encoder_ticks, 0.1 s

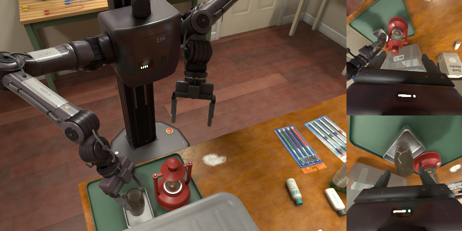R joints -44 117 37 107 -43 14 96, 552 -282 112, 39 31 -87, -62 78 0, 78. L joints 142 19 -113 106 -50 20 150, 500 -48 285, 42 -31 -85, 60 80 0, 100. Torso joints 584. Base. Camera 978 -385 915, -60 34 -72, 49 87 1
1545,3379,2465,3266,1553,2202,3144,78,3668,2261,762,3257,1475,2273,3757,100,584,0,0,2048

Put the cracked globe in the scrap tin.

1626,3355,2465,3276,1482,2242,3136,100,3668,2260,763,3256,1475,2274,3758,100,584,0,0,2048
